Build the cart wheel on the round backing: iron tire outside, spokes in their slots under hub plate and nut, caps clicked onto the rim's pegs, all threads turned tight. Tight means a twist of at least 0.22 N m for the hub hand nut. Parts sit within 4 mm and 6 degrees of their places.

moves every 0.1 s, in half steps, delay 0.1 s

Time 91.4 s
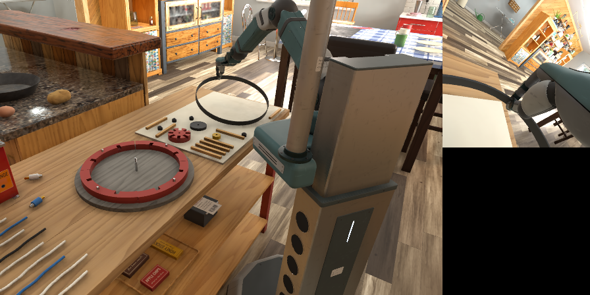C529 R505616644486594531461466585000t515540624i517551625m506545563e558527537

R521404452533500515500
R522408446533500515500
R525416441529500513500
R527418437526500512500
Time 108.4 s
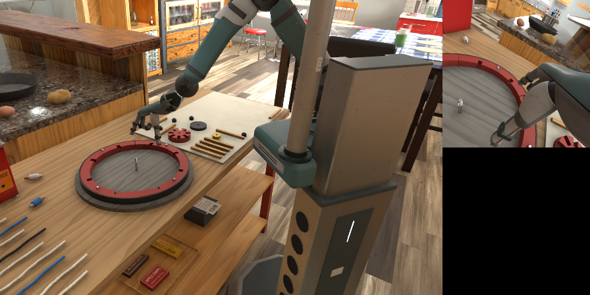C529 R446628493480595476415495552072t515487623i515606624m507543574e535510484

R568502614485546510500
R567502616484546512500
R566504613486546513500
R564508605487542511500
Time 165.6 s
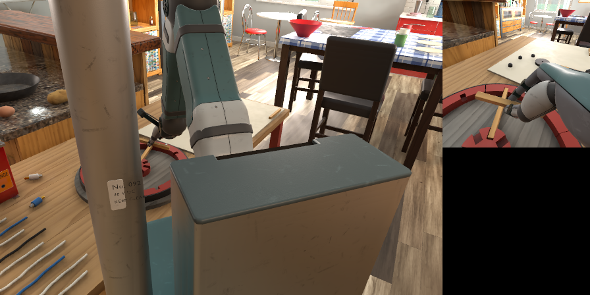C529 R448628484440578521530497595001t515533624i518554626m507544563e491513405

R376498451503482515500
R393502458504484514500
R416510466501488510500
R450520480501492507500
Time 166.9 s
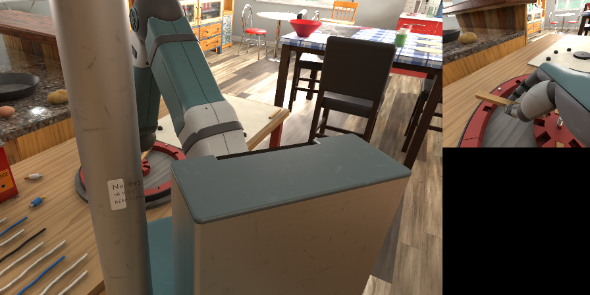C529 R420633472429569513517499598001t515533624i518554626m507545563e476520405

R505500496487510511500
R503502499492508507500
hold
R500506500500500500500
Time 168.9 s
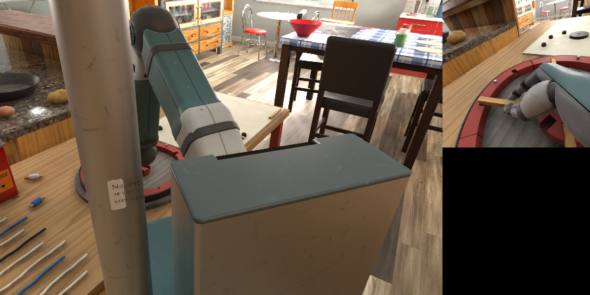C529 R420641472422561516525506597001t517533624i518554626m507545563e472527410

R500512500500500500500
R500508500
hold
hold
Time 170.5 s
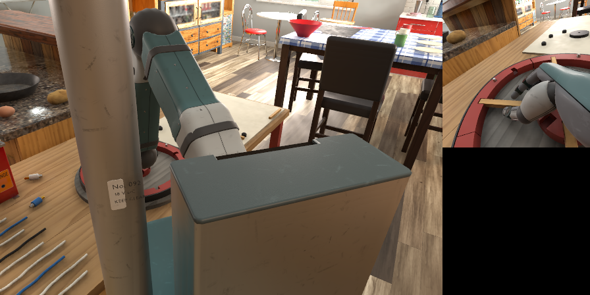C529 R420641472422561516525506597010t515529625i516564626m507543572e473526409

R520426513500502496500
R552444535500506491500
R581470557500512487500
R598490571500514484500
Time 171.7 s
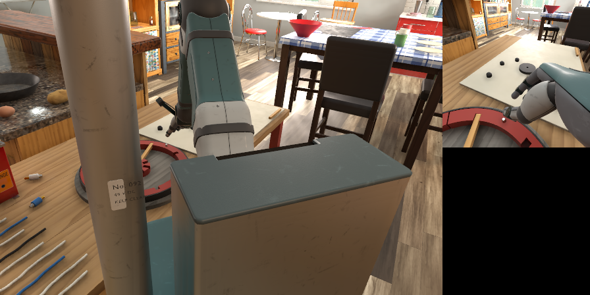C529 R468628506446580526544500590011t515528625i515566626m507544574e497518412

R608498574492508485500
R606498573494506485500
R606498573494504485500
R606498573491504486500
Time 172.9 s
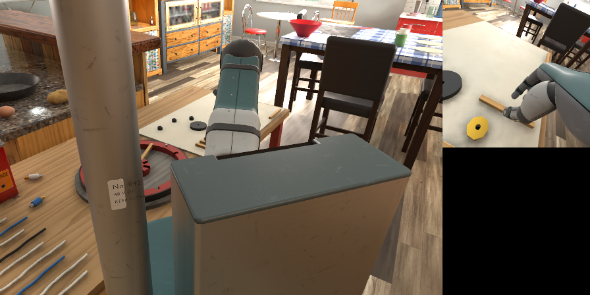C529 R519638543469594517550501586011t515528625i515566626m507544574e517545431

hold
R500500500500500500500
hold
R500502500
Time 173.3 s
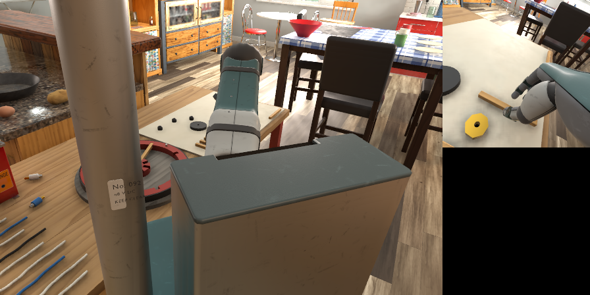C529 R520640543469594517550500586011t515528625i515566626m507544574e518546432

R498512499
R498524499
R498526499
R500520500
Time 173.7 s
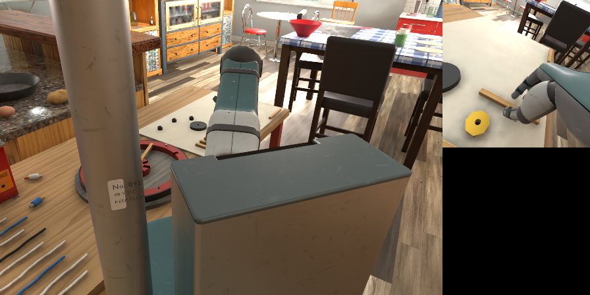C529 R520643542469594517550500586011t515528625i515566626m507544574e518548432

R500510500
hold
hold
Rt500506500i500494500
hold
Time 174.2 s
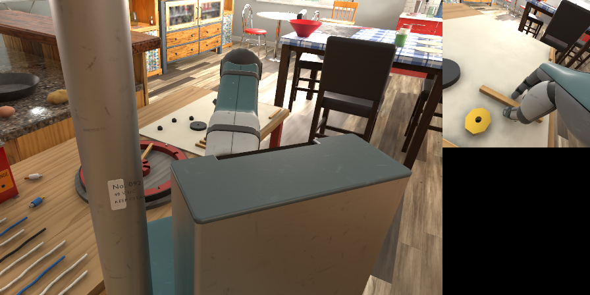C529 R520645542469594517550500586011t515528625i515565626m507544574e518549433

Rt500506500i501493500
Rt500506500i501493500
Rt500506500i501493500
Rt500504498i501495498
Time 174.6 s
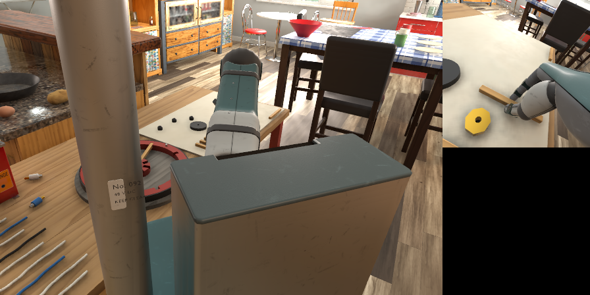C529 R520645543469594517550500586002t515535625i516559627m507544574e518549433

Rt501509496i502490495m500500498
Rt502515494i503485493m500500497
Rt502517494i503484494m500500497
Ri502485494m500500497
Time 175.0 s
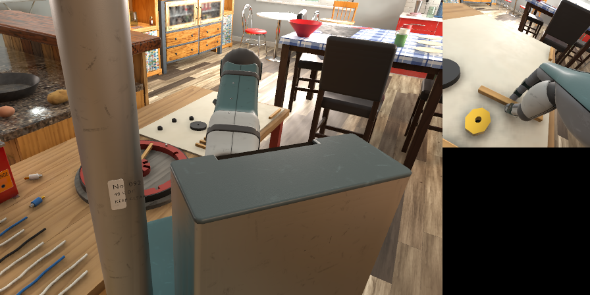C529 R520645542469594517550500586000t515535624i517557625m507544572e518549433

Rm500500497
Rm500500497
Rm500500497
R500490500
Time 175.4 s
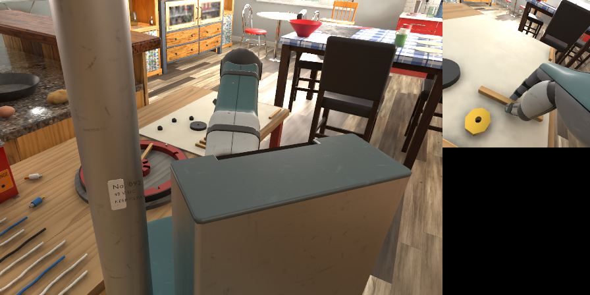C529 R520645543469594517550500586000t515536624i516557625m507544568e518549433

R500472500m500500497
R497448496501498498500
R491428491499496497500m500500497
R471430473499488493500
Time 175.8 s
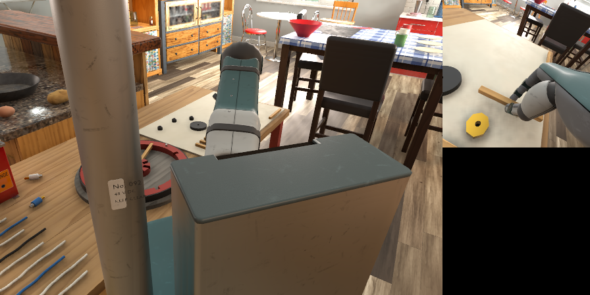C529 R519638542470594518549500587000t515536624i516557625m507544565e517546431

R439450444499474486500
R417470423498462478500
R405482415497456476500
R404490412497456476500
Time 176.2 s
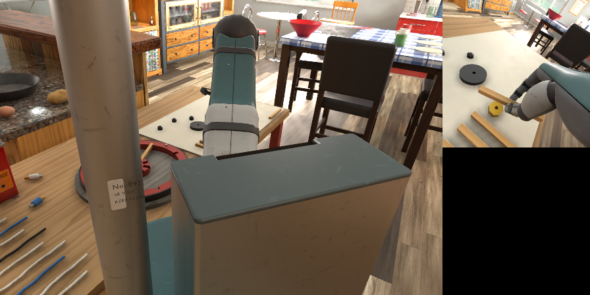C529 R507628530478597512531495595000t515536624i516557625m507544564e513531424

R403492411499454477500
R401492410500452475500
R401492410500452475500
R401492410502452476500
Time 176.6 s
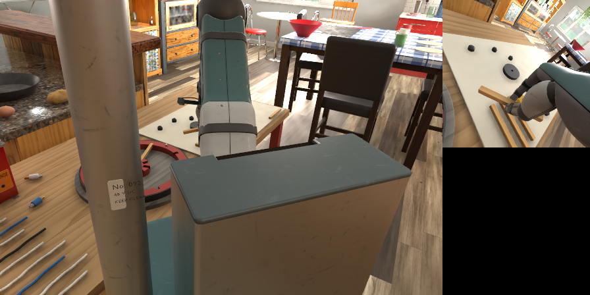C529 R488626511493600507496492600000t515536624i516557625m507544564e505519414

R401492410502450476500
R401492410503450477500
R403492411503450477500
R410496417504452480500
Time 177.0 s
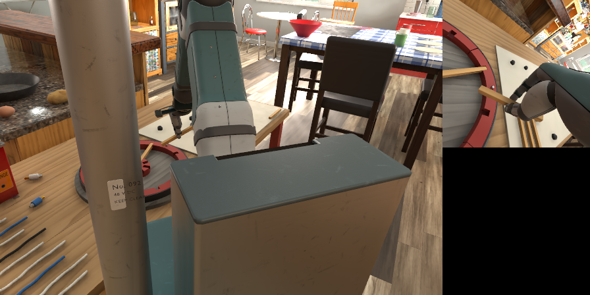C529 R469624492508599510461493592000t515536624i516557625m507544564e497511404

R427502433504462484500
R449512456503474490500
R473524479500488496500
R489526492
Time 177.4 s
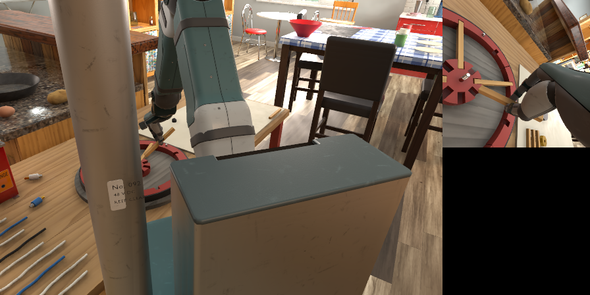C529 R457625481515598516439496579000t515536624i516557625m507544564e492508398

R496516500
R497506501
hold
hold
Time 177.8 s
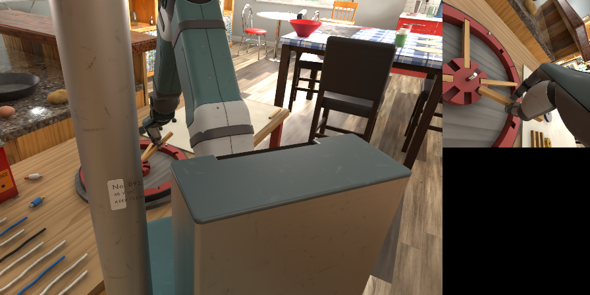C529 R456628480515598516439497579000t515536624i516557625m507544564e491509400

hold
R501508503493506501500
R503516506486512504500
R503516506
R501512503
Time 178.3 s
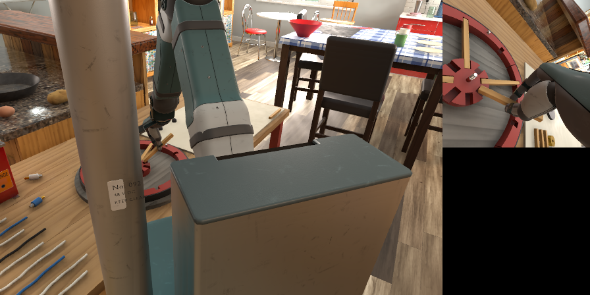C529 R456630481514598510442500581000t515536624i516557625m507544564e490510402

R502514501
R504520502
R506524506500500500500t503516495m500501499
R506522506
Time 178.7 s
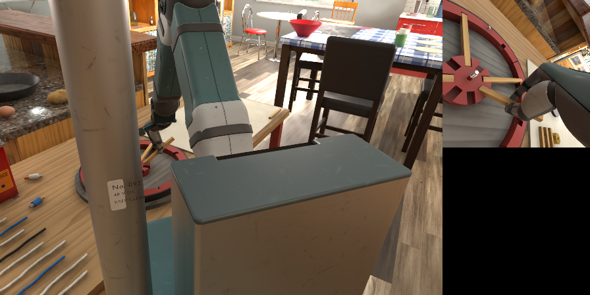C529 R457634481514599509443501582000t515536624i516557625m507544564e490512404

R505520503
R504518502
R502514501
R500508500500500500500
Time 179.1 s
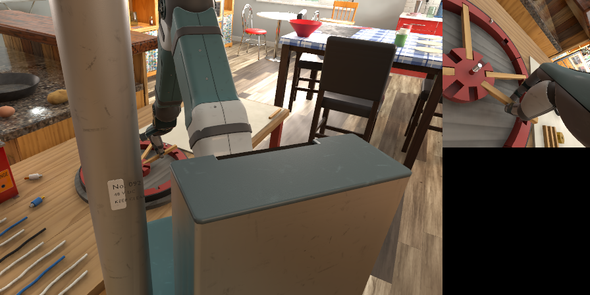C529 R458638482514599509443501582000t515536624i516557625m507545563e489515406

hold
hold
R500504500501498498500
R502506501
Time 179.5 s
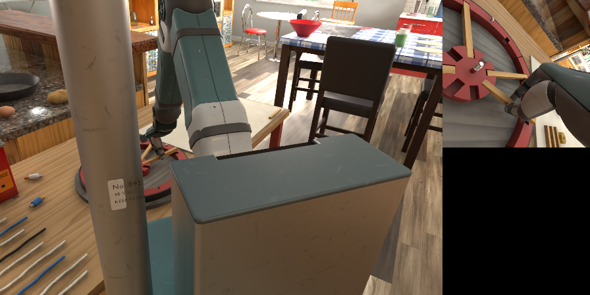C529 R458639482514599509443501582000t515535624i516557625m507545563e489515407

R502508501
R500508500
R500510500
R500510500
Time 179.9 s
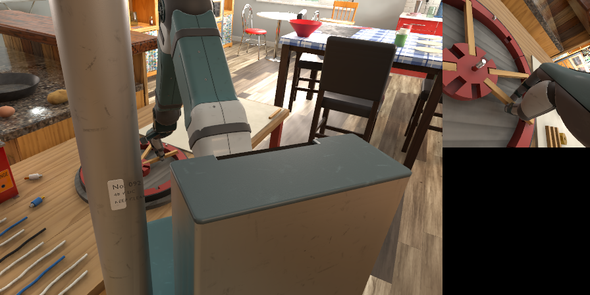C529 R458640482515598510443501582000t515535624i516557625m507545563e489516408

R500508500
hold
Rt503516494i502486495
hold
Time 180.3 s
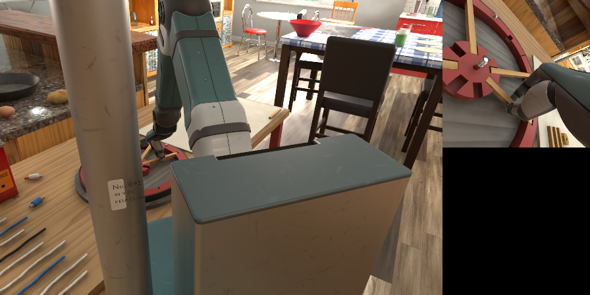C529 R458642482515598510443501582001t515535624i516556625m507545563e488517409

Rt503512496i502490497
Rt501504499i501496499
Rt500499500i500501500
Rt500497500i499503499
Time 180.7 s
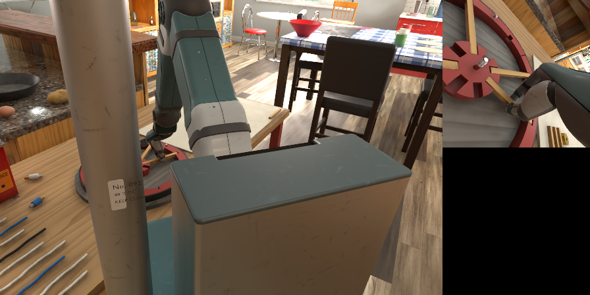C529 R458642482515598510443501582001t515535624i516557626m507545563e488517409

Rt500495500i499505499
Rt500495500i499506500m500498503
Rt500497500m500499503
Rt500499500i500502501m499499507
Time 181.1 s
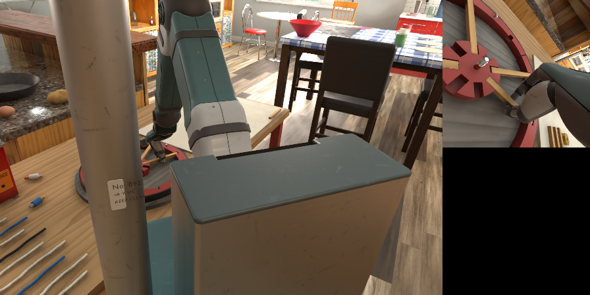C529 R458642482515598510443501582008t515530624i515562625m507545563e488517409

R500496500m499500504
R500482500
R502464501t500499500i500501500m500499504
R509442505501506503500
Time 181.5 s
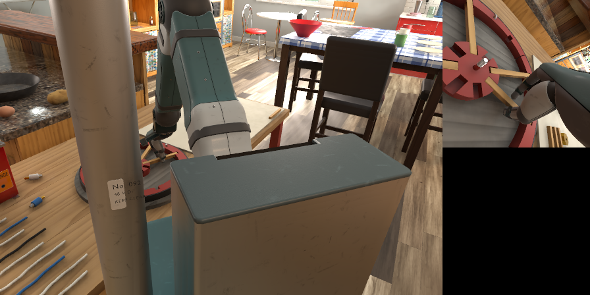C529 R458641482515598510443501582010t515529624i515564626m506544569e488516408

R519432510500514509500
R543446526498532517500m500500502
R565472540496548525500m500501502
R578490549495558531500
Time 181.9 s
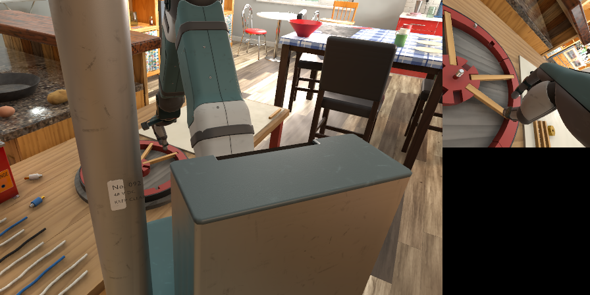C529 R462629484510599508453498588011t515528624i515566626m506542573e493510402

R581498548498558533500
R582500546500558534500
R583502547500558534500
R585502548500556534500
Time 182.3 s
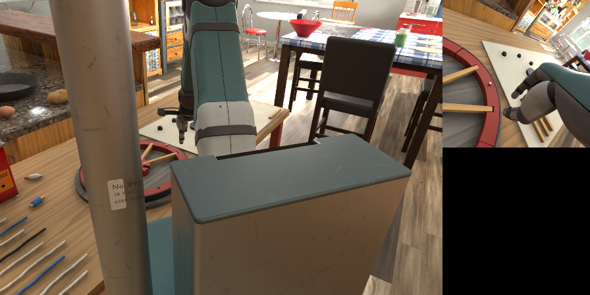C529 R477627494488599506494493600011t515529624i515566626m506543574e500511406

R586502547503556533500
R585510544504554534500
R578522540505550532500
R553540529504534522500
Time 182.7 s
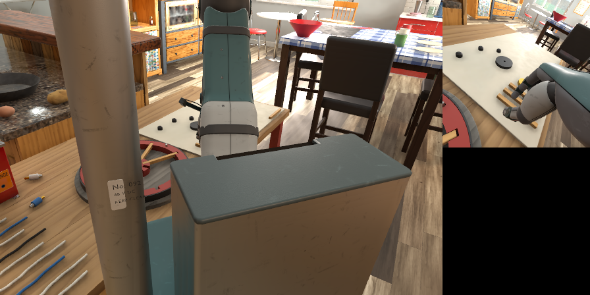C529 R493628504467593516536497593011t515529624i515566626m506543574e507515410

R527552513501516510500
R510548503
R504538500
R503520499
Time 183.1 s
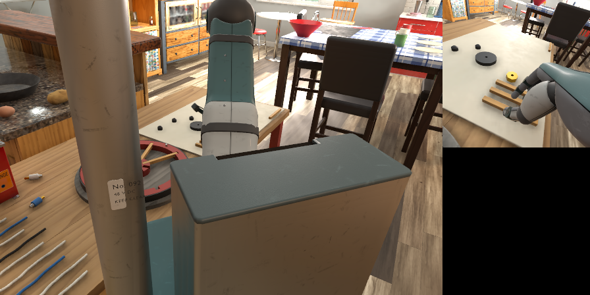C529 R500637508461589523550500586011t515529624i515566626m506543574e510521417

hold
hold
hold
hold
R500514500
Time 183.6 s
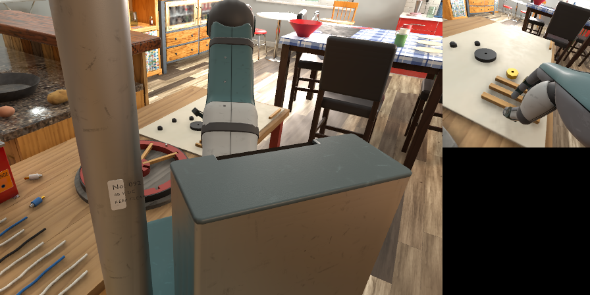C529 R500640508461589523550500586011t515528624i515566626m506543574e510523418

R500528500
R499530502
R501522503t500505500i500493500
hold
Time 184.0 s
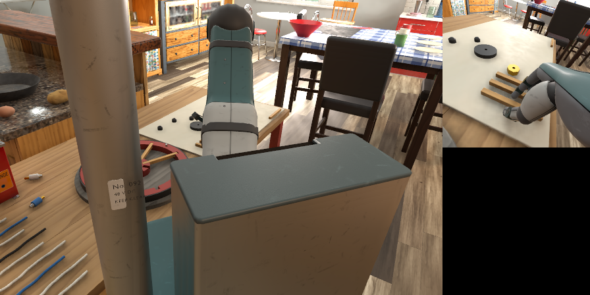C529 R500644509461589523550500586011t515529624i515566626m506543574e510526421

R504504502t500505500i501493500
R503502504t500505500i501492500
Rt500505500i501493500
R501502503t500501500
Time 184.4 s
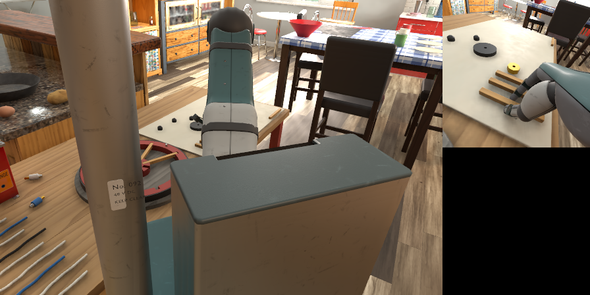C529 R500645509461589523550500586003t516533625i516558627m506543574e510527421

R502502501t500507497i501492496m500500499
Rt501513495i502486494m500500497
Rt501516495i502486494
Rt500514496i502489496m500500497
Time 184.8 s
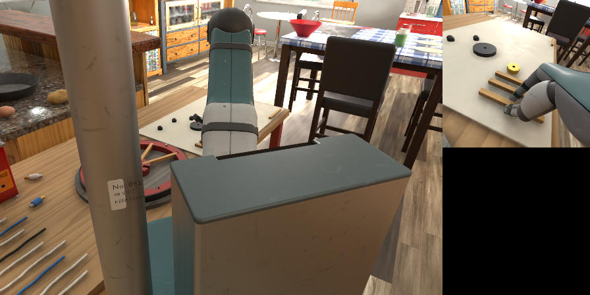C529 R501645509461589523550500586001t516533624i516555626m506543573e510527421

Rt500508498i501493498m500500497
R500498500m500500497
R500480500m500500497
R498458499m500500497
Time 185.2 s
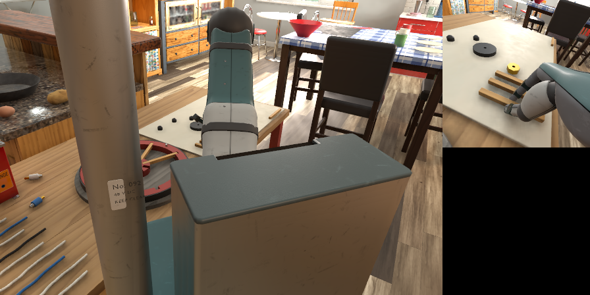C529 R501644509461589523550500586001t515534624i516556626m506544568e510526421

R489432494499496497500
R475420484498490495500m500500497
R441438461499478490500t501508498i502491497
R408468439499468486500i501492497m500501498
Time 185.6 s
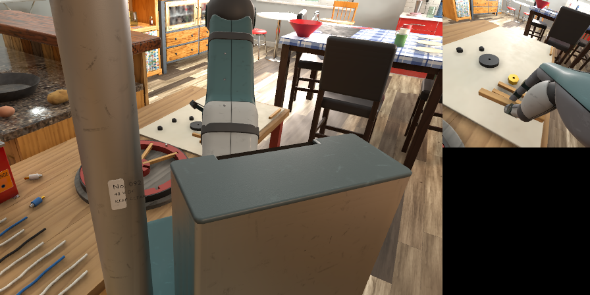C529 R497631507462590520546499589001t515534624i516556626m506544566e509519415

R389486428498460483500i502491497m500501498
R385492427498458483500t501510497i502490496
R383494426498456483500t501512496i502488496
R380494424501454482500t501514496i501487495
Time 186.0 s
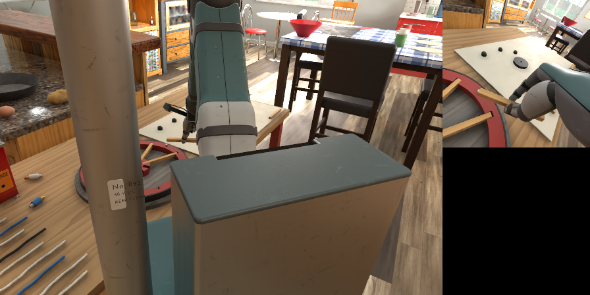C529 R476628492469595510519496598002t515534624i517556626m506545563e501511406

R378494423501452482500t502515495i502486494
R379494421501452482500t502516494i503484493
R379494421502452483500
R379494421502450483500t502516495
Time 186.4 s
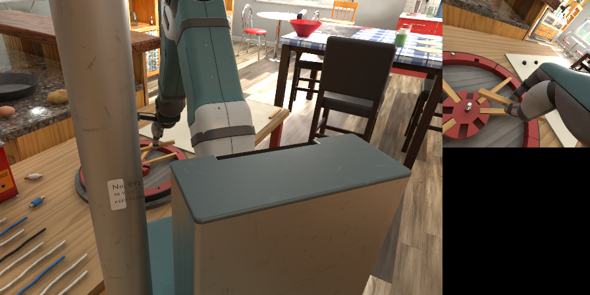C529 R453627476481598502484495599001t515535624i516556626m506545563e493508399

R378494423504450484500t502515495
R381494422503452486500
R397500430504458488500
R419506445505466491500
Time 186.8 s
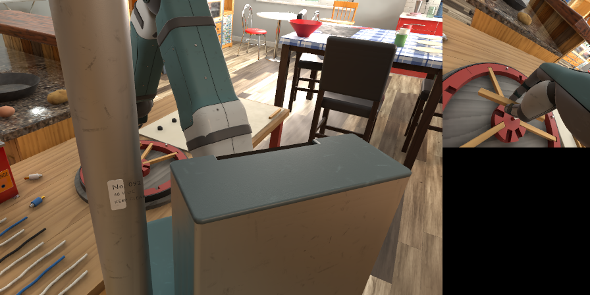C529 R430626460492600500451496587001t515534624i516555625m506545563e484506392

R450518466503480495500
R476526485
R491520495t502511497i502489497m500500499
R496510498t501507498i501493498
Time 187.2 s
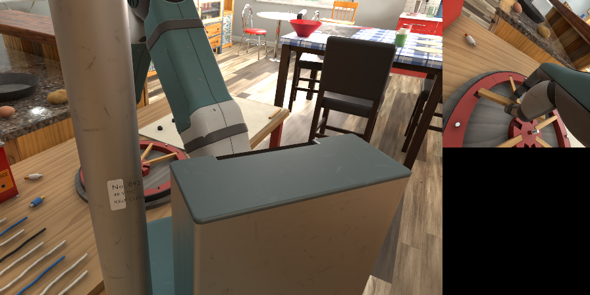C529 R422630455495600501440497580001t515534624i516556625m506545563e479508391

hold
R498502499500500500500m500500501
hold
hold
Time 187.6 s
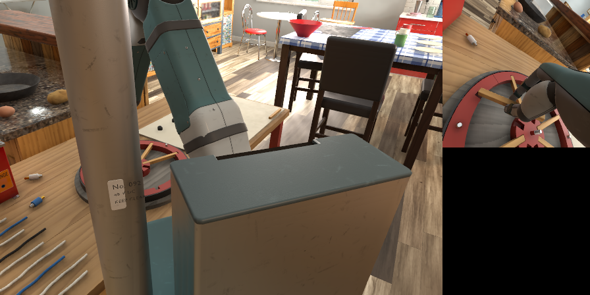C529 R421631455495600501440497580001t515534624i516556626m506545563e478509392

R502506501497504501500
R502514501493508501500
R502516501
R502512501
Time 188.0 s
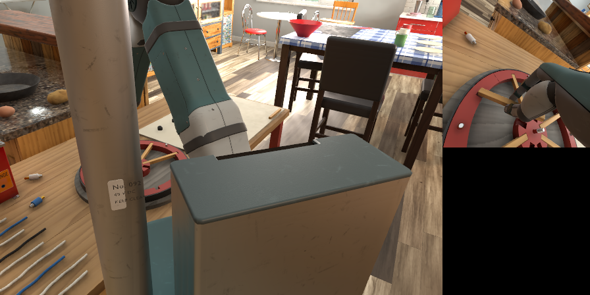C529 R421632455495600498443499582001t516534624i516556626m506545563e477510393

R502514501
R504520502
R504524502
R504524502
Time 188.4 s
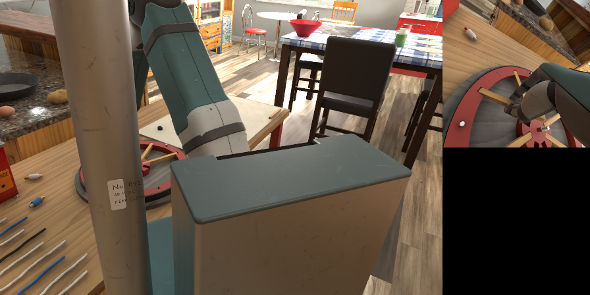C529 R422636455495600498443499582001t516534624i516556626m506545563e476512395

R502516501
R502508501
hold
R500502500
